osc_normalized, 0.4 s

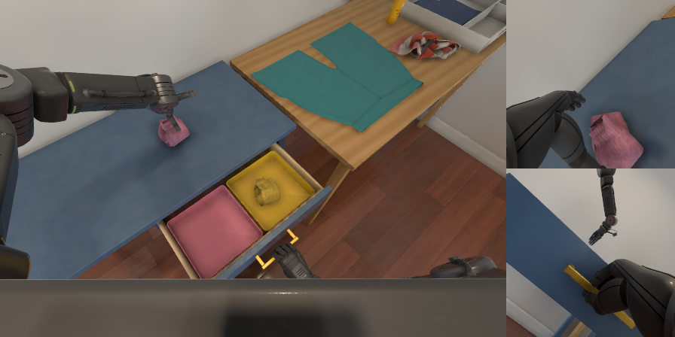R 247 -68 33, 52 42 -74, 58 46 67, 0, tips 13 44 100, 18 47 103, 4 42 102, -10 46 101, -23 56 91. L 631 264 208, -1 0 -100, -79 -61 1, 81, tips 12 25 95, 18 -103 95, 4 -103 97, -10 -104 93, -24 -99 77. Base. Head 0 60. Camera 122 1 778, 50 0 -87, 0 -100 0

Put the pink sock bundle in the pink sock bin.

[0.000, 0.000, 0.000, 0.000, 0.000, 0.000, 1.00, 0.000, 0.000, 0.000, 0.000, 0.000, 0.000, 0.000, 0.000, 0.000, 0.000, 0.000, 0.000, 0.000, 0.000, 0.000, 0.003, 0.003, -0.029, 0.000, 0.000, 0.000, -1.00, 0.000, 0.000, 0.000, 0.000, 0.000, 0.000, 0.000, 0.000, 0.000, 0.000, 0.000, 0.000, 0.000, 0.000, 0.000, 0.000, 0.000, 0.000, 0.000, 0.000]
